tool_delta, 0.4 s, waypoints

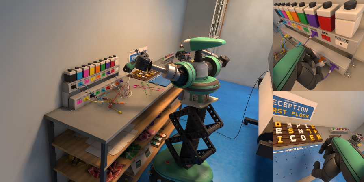R 474 536 2203, -24 97 9, -32 -17 93, 13, tips 17 27 106, 17 67 107, 6 43 74, -10 40 66, -21 39 60. L -26 606 1849, -20 92 33, 86 0 52, 0, tips 18 -38 106, 18 -60 108, 6 -46 62, -10 -44 56, -23 -42 51. Base. Camera 756, 4 39 92, 100 -9 0

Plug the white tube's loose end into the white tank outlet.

R500500500500500500500t500500500i500499500m500500500r500500500l500500500 L527491517520499451500t503475481i506525480m500500500r500500500l501500500 B500500500
